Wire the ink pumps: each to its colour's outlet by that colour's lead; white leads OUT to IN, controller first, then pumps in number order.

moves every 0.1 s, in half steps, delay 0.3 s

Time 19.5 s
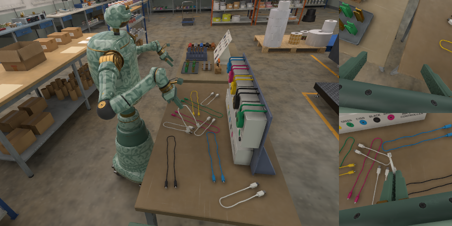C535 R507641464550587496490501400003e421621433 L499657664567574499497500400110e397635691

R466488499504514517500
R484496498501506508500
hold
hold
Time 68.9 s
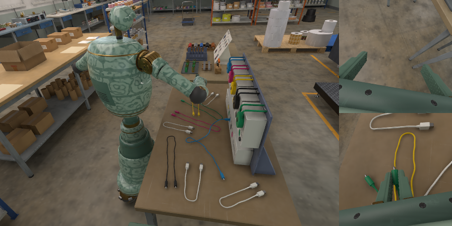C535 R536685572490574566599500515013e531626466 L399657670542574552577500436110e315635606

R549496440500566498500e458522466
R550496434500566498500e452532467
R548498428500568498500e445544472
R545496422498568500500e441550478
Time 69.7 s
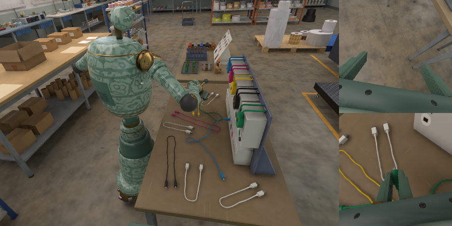C535 R557683548548574547570501429013e516630452 L399657670542574552577500436110e315635606

R519498410498568500500e446554513
R516500411500564500500e451550517
R518500418500560500500e460544523
R529508435498544500500e483532522
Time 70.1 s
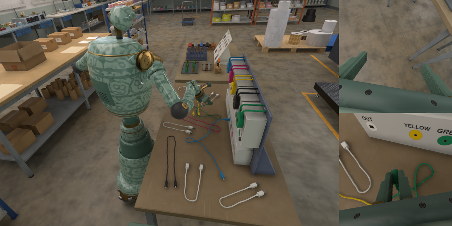C535 R563682530565574520529501404013e504639450 L399657670542574552577500436110e315635606

R545516456498528502500e507514519
R556522474
R557520484
R540514489
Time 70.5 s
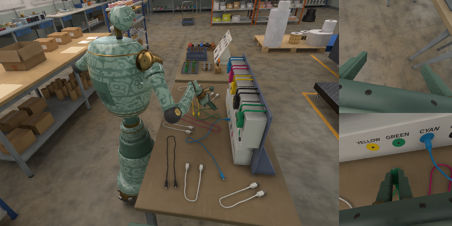C535 R568682513567574493489501401013e497647454 L398657670542574552577500436110e315635606

R523506495500500500500
R508502499
hold
hold
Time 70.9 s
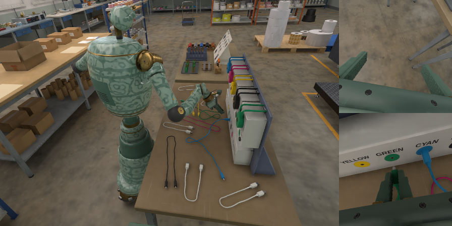C535 R579686509566574489483500401013e501647456 L399657670542574552577500436110e315635606

hold
R504500501
R508502501500498500500
R510502501
R510500499
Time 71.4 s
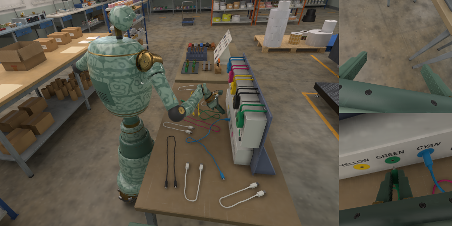C535 R580687509566574489483500401013e502647456 L399657670542574552577500436110e315635606

R510498499
R510498497
R510500497
R512500498
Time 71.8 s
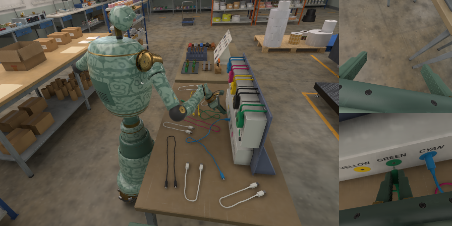C535 R582687509566574490484500401013e503646456 L399657670542574552577500436110e315635606

R510500499
R512498498
R516498498
R518500499
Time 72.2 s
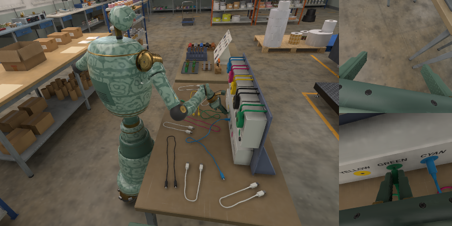C535 R584687509566574490484500401013e504646457 L398657670542574552577500436110e315635606

R518498499
R520498499
hold
hold
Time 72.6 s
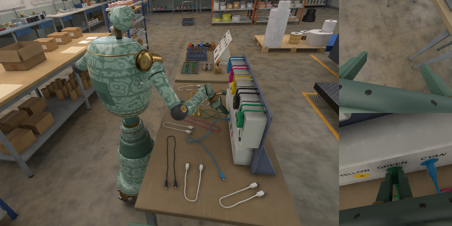C535 R586687508566575489484500401013e505646457 L398657670543574552577500436110e315635606

hold
R506500499500500498519
R500500500500500500500
R492498501e499496494
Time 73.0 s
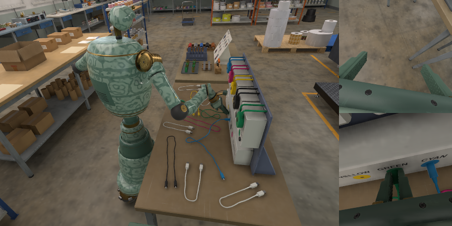C535 R586687508565575489484500401013e506645457 L398657670543574552577500436110e315635606

R486490502
R475476505
R463466507
R442460510
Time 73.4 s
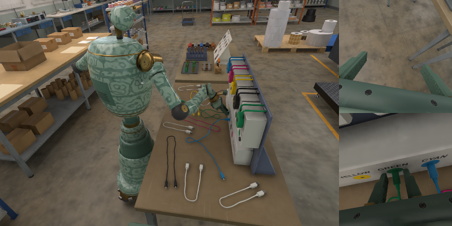C535 R586687508565575489484500401032e506645457 L399657670542574552577500436110e315635606

R423462513500498500500e467510489
R422470521500490500500
R436480527500478500500
R467492534500462500500
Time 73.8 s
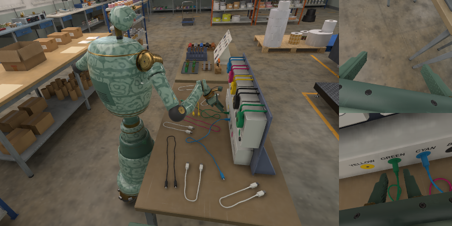C535 R576680510565575490484500401032e502646455 L399657670542574552577500436110e315635606

R492500539500446500500
R504504541500438502500
R502506543500434502500
R494506542500434500500
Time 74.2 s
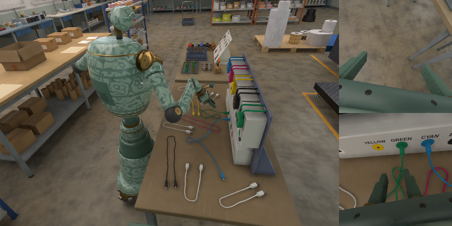C535 R566676516566575503504500400032e498644451 L398657670542574552577500436110e315635606

R486506540502434500500
R477506537502434500500
R469506536502434500500e516448484
R459506533500434500500e509468491
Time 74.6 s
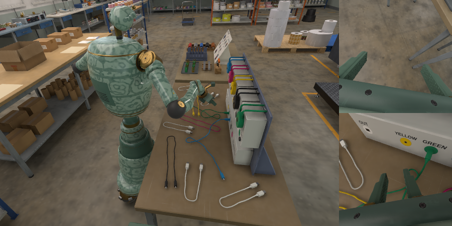C535 R565677525558575532549499413032e502631443 L399657670542574552577500436110e315635606

R452504528500434500500e503486496
R442506524500434502500e501492496
R436504521502436500500e496502499
R427504516502434500500e492512501
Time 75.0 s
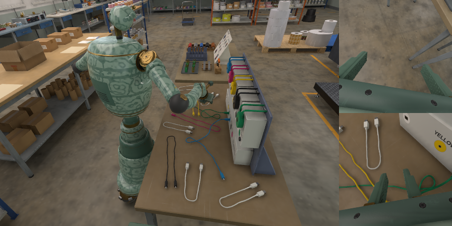C535 R558679532537575555583500445032e505621440 L399658670542574552577500436110e315635606

R419506513500432500500e497512504
R412506510500432502500e497516506
R408504505500434502500e503510506
R405504499500434500500
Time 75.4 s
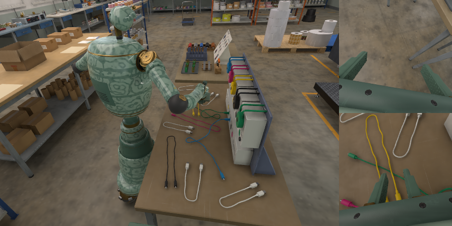C535 R544680536508575566599500488032e504621439 L399657670542574552577500436110e315635606

R404506495500432500500
R403506488500432502500
R405508485500434502500
R416516482500442502500
